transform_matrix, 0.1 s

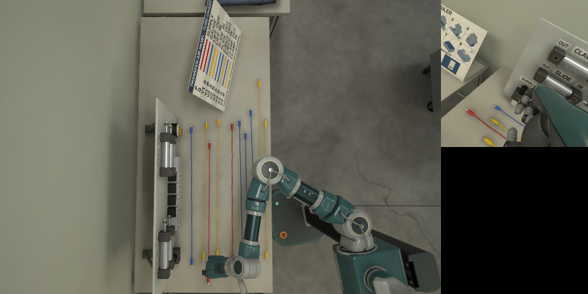R 555 -48 235, 2 24 -97, 100 -6 1, 14, tips 17 26 106, 17 66 107, 6 43 74, -10 40 66, -21 39 59. Camera 467 -437 1320, -1 -7 -100, -98 18 0
matrix: 0.056 0.998 0.022 0.555 0.970 -0.060 0.237 -0.048 0.238 0.008 -0.971 0.235; gripper: 0.014; thumb: 0.017 0.026 0.106; index: 0.017 0.066 0.107; middle: 0.006 0.043 0.074; ring: -0.010 0.040 0.066; little: -0.021 0.039 0.059

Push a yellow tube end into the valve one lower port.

matrix: 0.091 0.995 0.040 0.573 0.953 -0.099 0.287 -0.042 0.289 0.012 -0.957 0.186; gripper: 0.015; index: 0.017 0.068 0.107; middle: 0.006 0.043 0.075; little: -0.021 0.039 0.060
